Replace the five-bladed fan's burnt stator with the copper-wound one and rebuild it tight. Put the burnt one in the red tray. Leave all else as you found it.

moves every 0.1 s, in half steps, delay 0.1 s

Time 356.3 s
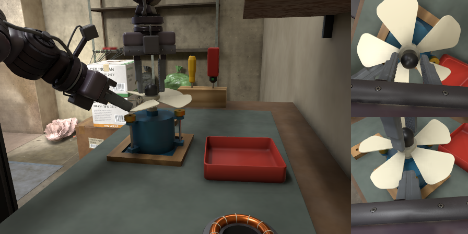C517 R472538401560557556568500427000e397453309 L484531411500600500600500503038e472415469

L498498503500610500500e502506504
L498498503500606500500e500500500
L499498502500584500500e500502497
L499498502500562500462
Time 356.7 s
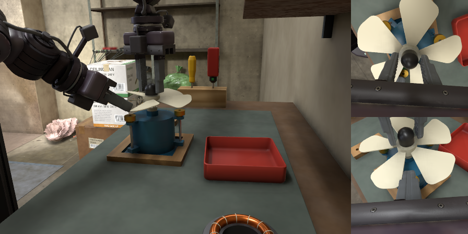C517 R472538401560557556568500427000e398453310 L483531412500600500574500433038e473415470

L498498503500536500500
L498498503500512500500
L499500502500484500500
L499500502500454500500
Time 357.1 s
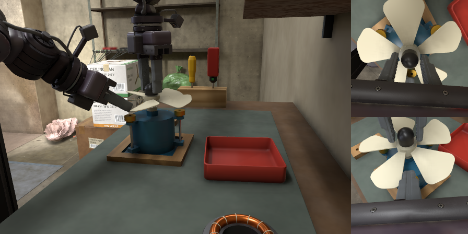C517 R472538401560557556568500427000e398453310 L483531412500600500564500423034e472414469

L498500503500424500500
L498502503498402499500
L498504503498392499500
L499504504499390502500
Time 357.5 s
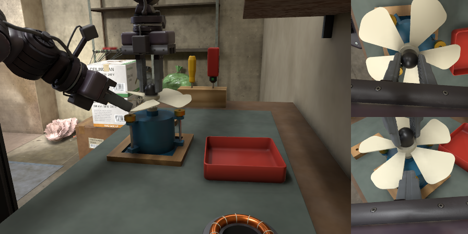C517 R472538401560557556568500427000e398453310 L483531411501600500597499475028e473419472

L499504504499392502500
L498506503500392500500
L498506503500390500500
L498506503500390500500
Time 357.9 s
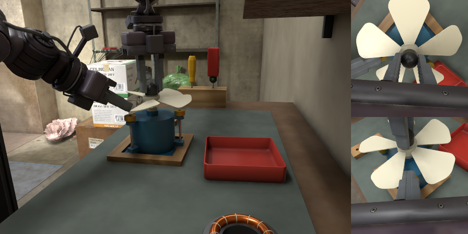C517 R472538401560557556568500427000e398453310 L483531411500600500577500563028e474429477

L498506503499392502500
L498506503499392502500
L498506503500390500500
L498506503500390500500e496524505
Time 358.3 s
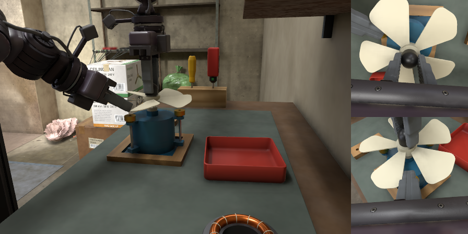C517 R472538401560557556568500427000e398453310 L484531411500600500505500600028e474436479

L498506503497392500500e500506500
L498506503498392499500
L498506503500390500500e498508499
L498506503499390502500e501494496
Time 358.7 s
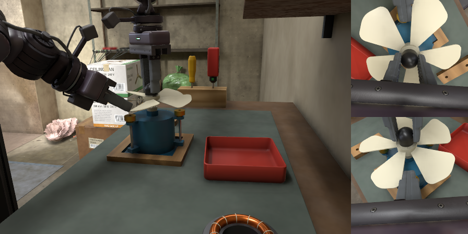C517 R472538401560557556568500427000e398453309 L484531412500600500429500570028e474438480

L498506503497392500500
L496506502498392499500e499506502
L499506502500390500500e499500494
L499506502500390500500e499498494
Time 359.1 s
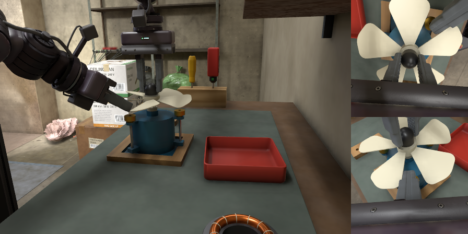C517 R472538401560557556568500427000e398453309 L483531412500600500400500505028e474437480

L498506503500390500500e498506499
L498506503500392500500e498506499
L498506503500392500500e498508499
L498506503500394500500
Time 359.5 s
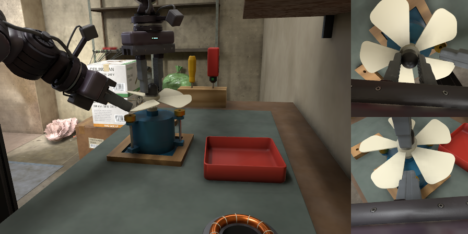C517 R472538401560557556568500427000e398454309 L483531411500600500437500422028e474438480

L498506503500414500500
L498506503499438502510
L498506503500462500500
L498506503500482500500
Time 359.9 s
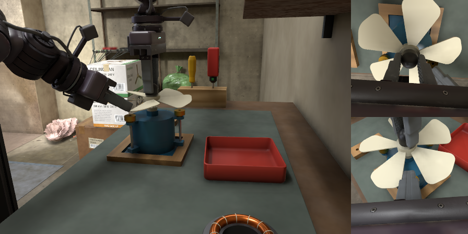C517 R472538401560557556568500427000e397453309 L483531411500600500482500402028e473442481

hold
hold
L499498502498500499500
hold
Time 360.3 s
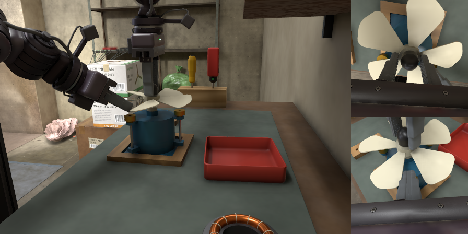C517 R472538401560557556568500427000e397454309 L484532412500600500485500401038e473442481

hold
hold
hold
L498498503500524500500
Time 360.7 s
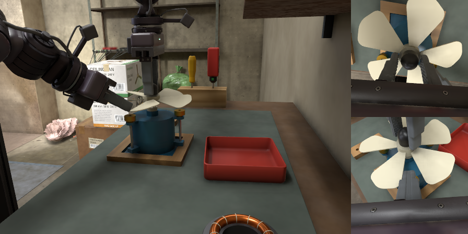C517 R472538401560557556568500427000e397453309 L483532412500600500485500401038e473442481

L498498503500550500500e503482492
L499498502500576500500
L498498503500598500500
L498498503500608500500
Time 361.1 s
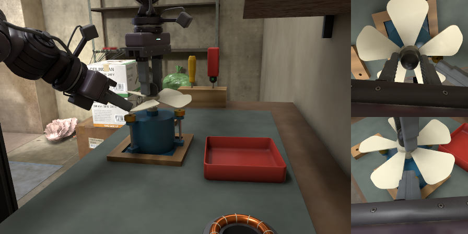C517 R472538401560557556568500427000e397453309 L483532412500600500435500424038e473438480

L498498503500608500500e504468485
L499498502500608500500
L499498502498608499500
L498498503498608499500
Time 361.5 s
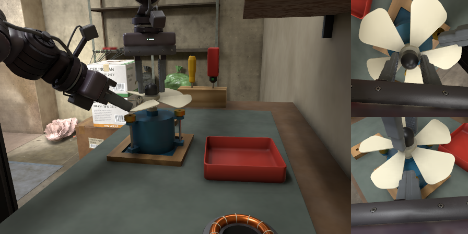C517 R472538401560557556568500427000e397453309 L484532411500600500400500498038e474431478

L498498503501608498500e499466482
L498498503501610498500
L499498502500610500500
L498498503500608500500e498466483
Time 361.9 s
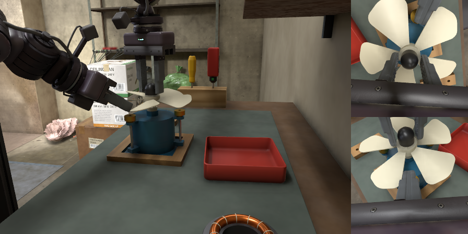C517 R472538401560557556568500427000e397453309 L483532411500600500432500573038e474424475

L498498503500608500500
L499498502500608500500
L499498502498608499500
L498496503498608499500
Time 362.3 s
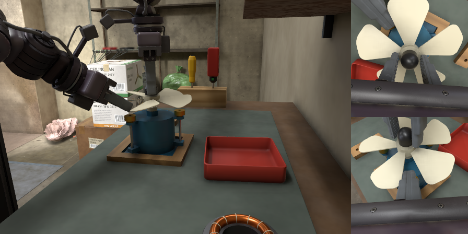C517 R472538401560557556568500427000e397453309 L484532411500600500508500600038e473417471

L498498503500608500500e495486486
L498498503500608500500e500500497
L498498503500608500500e502508501
L500498503500608500500e502510501
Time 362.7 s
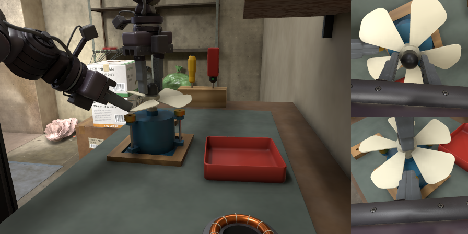C517 R472538401560557556568500427000e398453309 L483531411500600500579500561038e473415470

L500498503500608500500e500506497
L498498503498610499500e500500500
L496498502498610499500e500500497
L499498502500608500500e499504494
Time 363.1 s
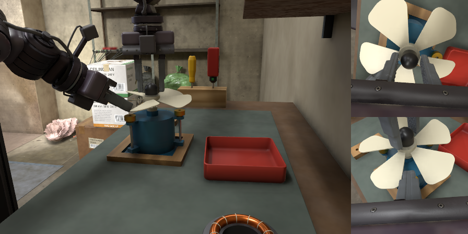C517 R472538401560557556568500427000e397453309 L483531412500600499598500481038e473415470

L498498503500604500500e500504497
L498498503500584500500e500504497
L499498502500562500462
L499498502500536500500
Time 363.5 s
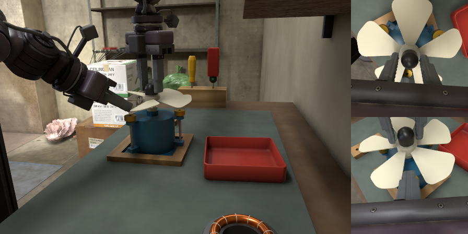C517 R472538401560557556568500427000e397454309 L483531411500600500567500426038e472415470

hold
L498500503498484499500
L498500503498454499500
L498502503500424500500
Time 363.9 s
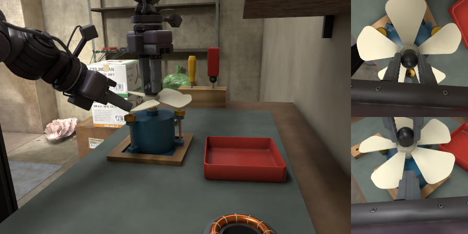C517 R472538401560557556568500427000e397453309 L483531412500600500575499433028e473415471

L499502502500402500500
L499504502500392500500
L498504503499390502500
L498506503497390500500
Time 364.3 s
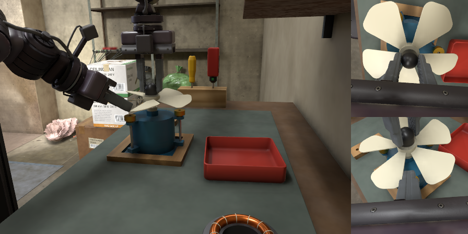C517 R472538401560557556568500427000e397453309 L483531411500600500600500506027e474423475

L498506503498390499500
L498506503500390500500
L499506502499390502500
L499506502499390502500
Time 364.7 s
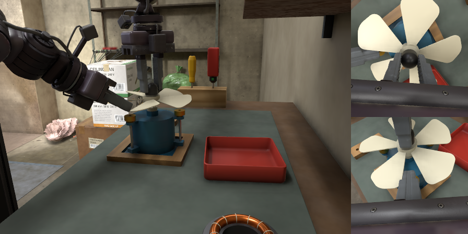C517 R472538401560557556568500427000e397454309 L483531411500600500570500571027e474429477

L498506503500390500500
L498506503500390500500
L498506503499392502500e496526505
L498506503497392500500e499508502
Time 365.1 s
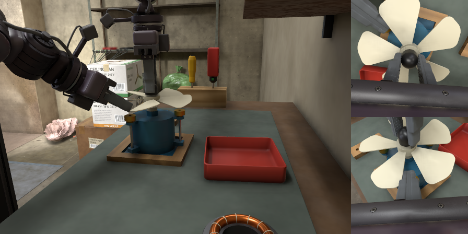C517 R472538401560557556568500427000e398453309 L484531412500600500484500599027e474437480

L498506503498390499500e500502497
L499506502499390502500e500504497
L499506502499390502500e498508499
L499506502498390499500e499506502
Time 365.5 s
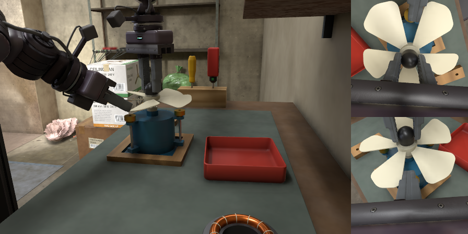C517 R472538401560557556568500427000e398453309 L483531411500600500416500554027e474437480

L498506503498390499500e500500500
L498506503498390499500e500504497
L498506503500390500500e499504494
L499506502500390500500e498506499
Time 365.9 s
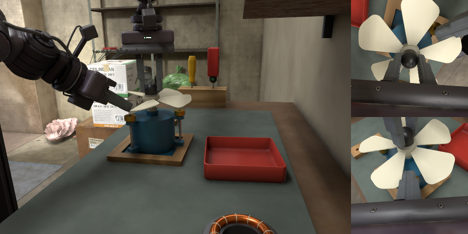C517 R472538401560557556568500427000e398453310 L483531411500600500401500484027e474437480

L498506503500392500500e499502494
L498506503498390499500e499506502
L498506503498394499500
L498506503499414502500
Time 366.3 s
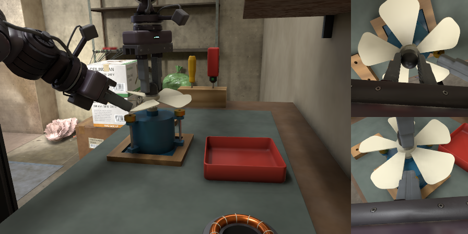C517 R472538401560557556568500427000e398453309 L483531411501600500454500411027e473438480

L498506503499438502510
L498506503500462500500
L498506503500482500500
hold
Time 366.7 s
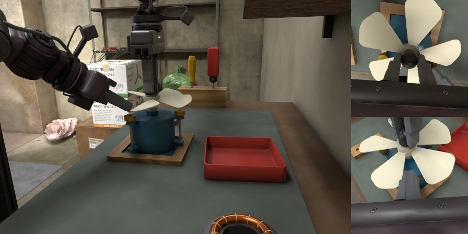C517 R472538401560557556568500427000e398453309 L484531411500600500483500401027e473441481

hold
hold
hold
hold
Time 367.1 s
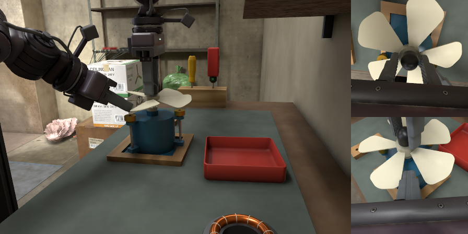C517 R472538401560557556568500427000e397453309 L484532412500600500485500401037e473442481

hold
hold
hold
L499500502500522500500
L498498503500550500500e503482492
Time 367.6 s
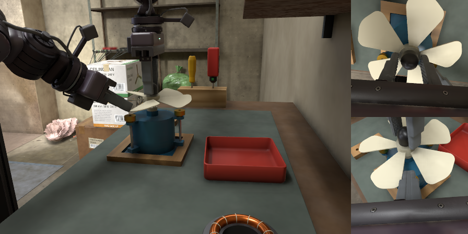C517 R472538401560557556568500427000e397453309 L483532412500600500484500401037e473441481

L498498503500576500500
L498498503498598499500
L498498503498606499500
L499498502500608500500e504468482
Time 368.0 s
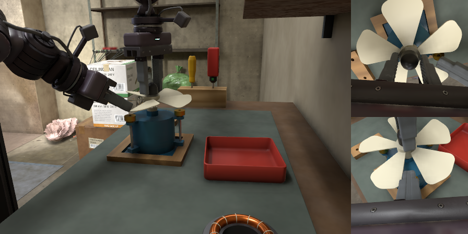C517 R472538401560557556568500427000e397453309 L483532412500600499427500431037e474436480

L499498502501608498500
L499498502501610498500
L498498503500610500500
L498496503500608500500e500470487
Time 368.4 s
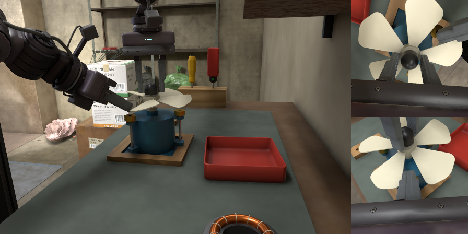C517 R472538401560557556568500427000e398453310 L483532411500600500400500508037e474429477

L498498503500608500500
L498498503500608500500e499464482
L498498503500608500500
L499498502500608500500
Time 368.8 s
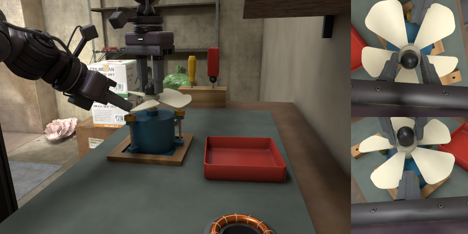C517 R472538401560557556568500427000e398453309 L483531412500600500439500580037e474421474

L499498502498608499500
L499498502498608499500e493466479
L498498503500608500500e493478479
L498496503501608498500e498496493
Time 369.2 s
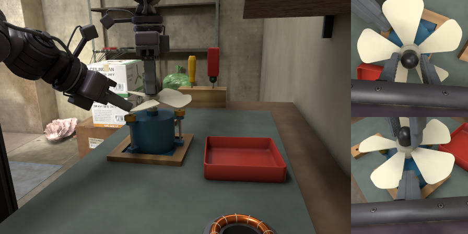C517 R472538401560557556568500427000e398453309 L484531412500600500518500598037e472415470

L498498503500608500500e500502497
L500498503500608500500e500500497
L500498503498608499500e500502497
L498498503498608499500e500504497
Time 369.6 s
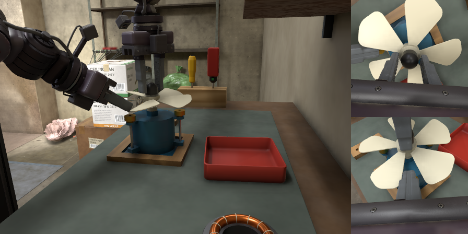C517 R472538401560557556568500427000e397453309 L484531411500600500585500552037e472415470

L498498503500608500500e500502497
L498498503500608500500e500502497
L498498503500608500500e500502497
L498498503500606500500e500502497
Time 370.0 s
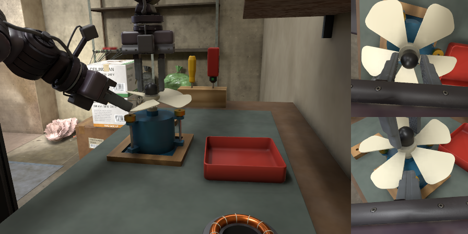C517 R472538401560557556568500427000e397453309 L483531411500600500598500483037e472414470

L499498502500586500500e502506501
L499498502500562500462
L499498504500536500500
L498498503
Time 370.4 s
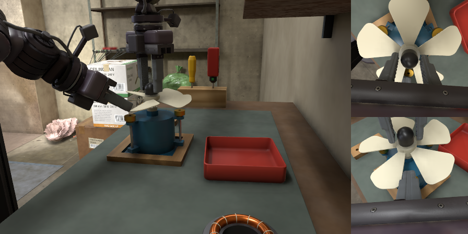C517 R472538401560557556568500427000e398453309 L483531411500600500565500424037e472414469

L497500500498482499500
L497500500498454499500
L499502502500428500500
L499504502500408500500
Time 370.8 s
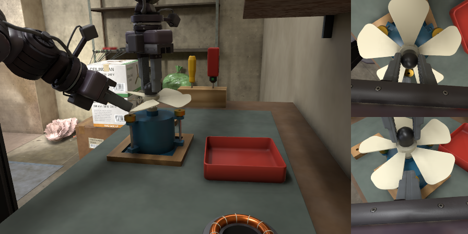C517 R472538401560557556568500427000e398453309 L483531412500600500579500439028e473417471

L499504502498398499500
L498506503498398499500
L499506504498398499500
L499506504500398500500
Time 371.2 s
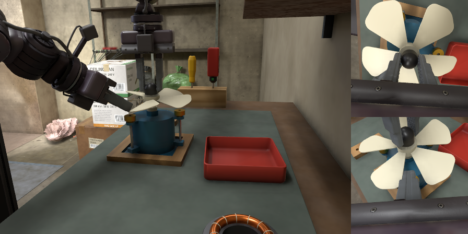C517 R472538401560557556568500427000e398453310 L483531411500600500600500501028e474422474

L500506503500398500500
L498506503500398500500
L498506503500398500500
L498506503500396500500e498528506
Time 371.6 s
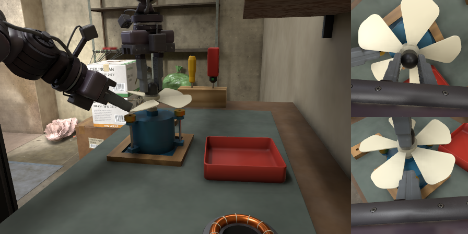C517 R472538401560557556568500427000e398453310 L483531411500600500571500570028e474429478

L498506503500398500500
L498506503500398500500
L498506503498398499500
L499506504497398500500e499514502
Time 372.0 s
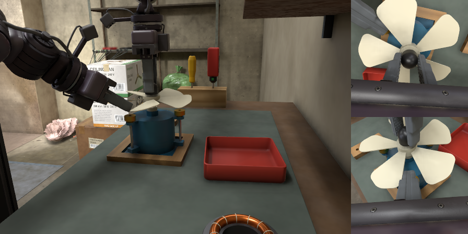C517 R472538401560557556568500427000e398453309 L483531411500600500501500600028e474435479

L499506504499398502500e499506502
L499508502500398500500e499502494
L498508503500398500500e498508499
L498508503500398500500e498504499
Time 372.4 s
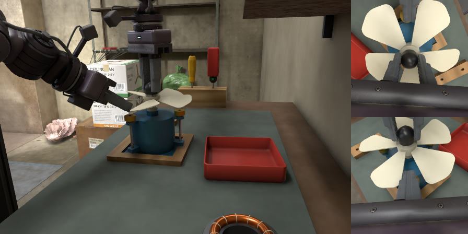C517 R472538401560557556568500427000e398453309 L483531411500600500431500572028e474437480

L499508504499398502500e499504502
L498508503499398502500e500498500
L498508503500398500500e498506499
L498508503500398500500e498506499
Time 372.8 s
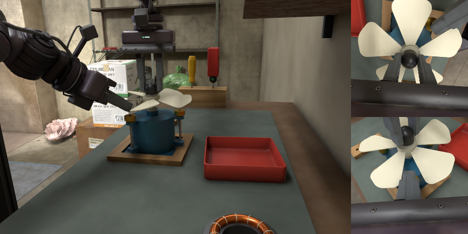C517 R472538401560557556568500427000e398453310 L484531411500600500400500503028e474436480

L498506503500398500500e498506499
L496506505500398500500e500502497
L498506503499398502500
L498506503499400502500e497518500
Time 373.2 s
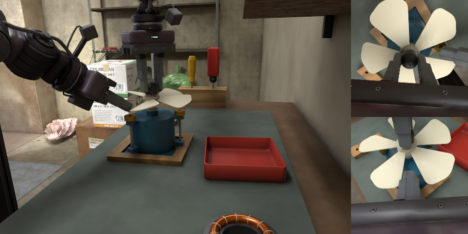C517 R472538401560557556568500427000e398453309 L484531411500600500434500425028e474438480

L496506505500418500500
L495506503500440500500
L498506503500466500500
L498506503
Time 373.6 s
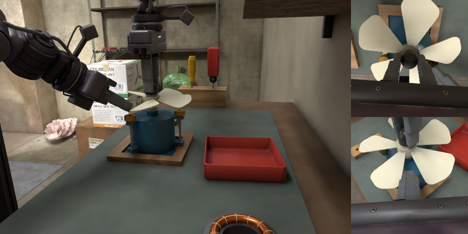C517 R472538401560557556568500427000e398453309 L484531411500600500482500402028e473440481

hold
hold
L498502503
L498498503
L496494502
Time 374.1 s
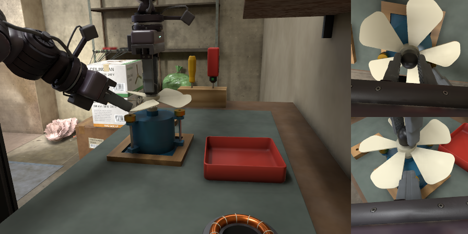C517 R472538401560557556568500427000e398453309 L484531411500600500485500401028e473440481

L496490502
hold
hold
hold
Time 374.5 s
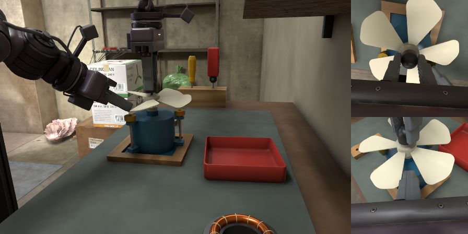C517 R472538401560557556568500427000e397453309 L483530411500600500484500401028e473440481

hold
R500472503 L503480510e504478508
R499448504499500502540 L511464521e507460513
R501450506490502510540 L527470547e506464535
R503464510482504519540 L543488572
